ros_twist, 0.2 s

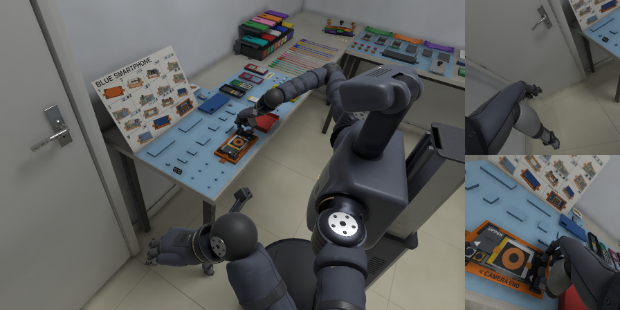R 458 -272 36, -5 6 -100, 96 -26 -6, 4, tips 17 33 107, 18 60 107, 6 44 70, -10 40 61, -22 40 55. L 365 405 220, 0 0 -100, -100 0 0, 96, tips 15 12 123, 21 -106 124, 4 -106 125, -13 -107 122, -28 -104 102. Base. Camera 202 635 800, 23 -68 -69, -92 -37 7

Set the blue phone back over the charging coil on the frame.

right_twist: {linear: {x: 0.000, y: 0.000, z: 0.012}, angular: {x: 0.00, y: 0.00, z: 0.00}}
right_gripper: {position: 0.004}
right_thumb: {thumb_x: 0.000, thumb_y: 0.000, thumb_z: 0.000}
right_index: {index_x: 0.000, index_y: 0.000, index_z: 0.000}
right_middle: {middle_x: 0.000, middle_y: -0.004, middle_z: 0.010}
right_ring: {ring_x: 0.000, ring_y: 0.000, ring_z: 0.000}
right_little: {little_x: -0.001, little_y: 0.000, little_z: 0.005}
left_twist: {linear: {x: 0.000, y: 0.000, z: 0.000}, angular: {x: 0.00, y: 0.00, z: 0.00}}
left_gripper: {position: 0.096}
left_thumb: {thumb_x: 0.000, thumb_y: 0.000, thumb_z: 0.000}
left_index: {index_x: 0.000, index_y: 0.000, index_z: 0.000}
left_middle: {middle_x: 0.000, middle_y: 0.000, middle_z: 0.000}
left_ring: {ring_x: 0.000, ring_y: 0.000, ring_z: 0.000}
left_little: {little_x: 0.000, little_y: 0.000, little_z: 0.000}
cmd_vel: {linear: {x: 0.000, y: 0.000}, angular: {z: 0.00}}
